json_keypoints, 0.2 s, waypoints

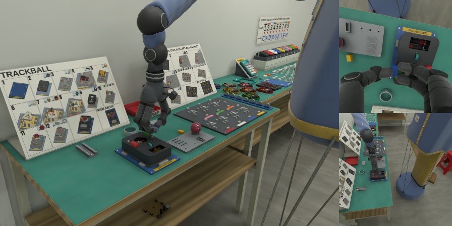R 587 -21 66, 1 2 -100, 20 98 2, 10, tips 0 -18 158, 15 14 160, -15 14 160. Camera 165 733 483, 40 -83 -38, -90 -44 3
{"arm": {"points": [585.6, -22.9, 185.9, 583.6, -35.8, 65.7, 589.7, -6.3, 66.2], "thumb": [0.0, -18.2, 157.9], "index": [15.2, 14.4, 159.7], "middle": [-15.2, 14.4, 160.0]}}

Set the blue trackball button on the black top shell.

{"arm": {"points": [584.1, -8.4, 175.0, 583.0, -15.0, 54.7, 589.0, 4.1, 55.3], "thumb": [0.0, -15.2, 156.5], "index": [15.2, 11.7, 158.6], "middle": [-15.2, 11.6, 158.8]}}
